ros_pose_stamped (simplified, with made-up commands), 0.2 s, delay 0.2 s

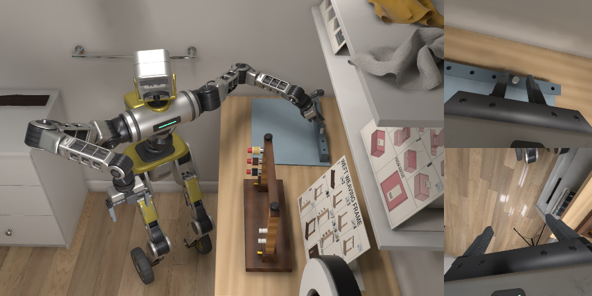R 376 -275 273, 0 0 -100, 0 100 0, 110. L 240 715 130, 38 55 -74, 82 -57 0, 36. Base. Camera 1340 -509 1437, -62 38 -68, 53 85 0
right_pose: {position: {x: 0.3756, y: -0.2753, z: 0.2729}, orientation: {x: 0.001, y: 1.000, z: 0.000, w: 0.001}}
right_gripper: {position: 0.1100}
left_pose: {position: {x: 0.2403, y: 0.7151, z: 0.1297}, orientation: {x: -0.826, y: -0.435, z: -0.317, w: 0.166}}
left_gripper: {position: 0.0359}
base: {forward: 0.0000, left: 0.0000, turn_left: 0.000}

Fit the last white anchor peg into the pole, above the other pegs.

right_pose: {position: {x: 0.3757, y: -0.2753, z: 0.2724}, orientation: {x: 0.001, y: 1.000, z: 0.000, w: 0.001}}
left_pose: {position: {x: 0.2389, y: 0.7167, z: 0.1247}, orientation: {x: -0.826, y: -0.436, z: -0.316, w: 0.168}}
base: {forward: -0.0002, left: 0.0000, turn_left: 0.000}
